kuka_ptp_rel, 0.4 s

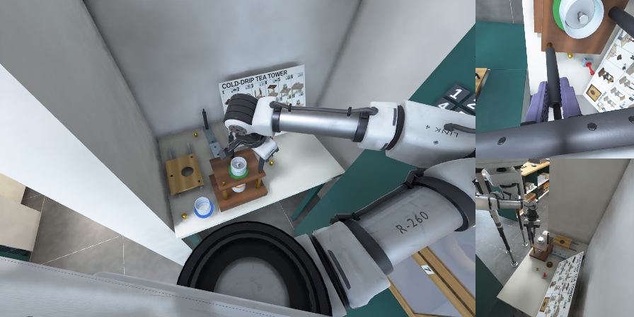R joints 64 108 -85 142 84 -90 -60, 600 -8 995, 31 -26 -91, 65 76 0, 17. Torso joints 667. Base. Head 9 54. Camera 242 12 1449, 58 10 -81, 16 -99 0

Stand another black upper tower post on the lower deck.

PTP_REL {A1 -0.01, A2 -0.18, A3 -0.46, A4 -0.03, A5 -0.46, A6 0.14, A7 -0.02}
GRIP(0.1)
